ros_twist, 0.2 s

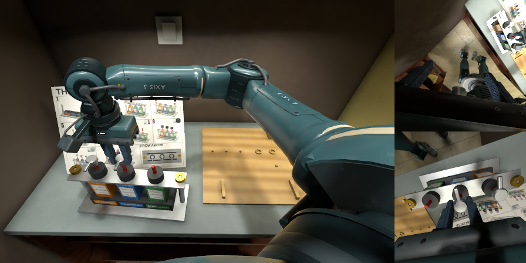R 451 -66 197, 0 0 -100, 64 77 0, 26. L 331 253 542, 0 0 -100, 0 -100 0, 110. Base. Head -35 41. Camera 98 -49 549, 61 -43 -66, -58 -82 0

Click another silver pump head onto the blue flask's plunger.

right_twist: {linear: {x: -0.001, y: 0.001, z: -0.015}, angular: {x: 0.00, y: 0.00, z: 0.00}}
right_gripper: {position: 0.017}
left_twist: {linear: {x: 0.000, y: 0.000, z: 0.000}, angular: {x: 0.00, y: 0.00, z: 0.00}}
left_gripper: {position: 0.110}
cmd_vel: {linear: {x: 0.000, y: 0.000}, angular: {z: 0.00}}
head: {pan: 0.00, tilt: 0.00}
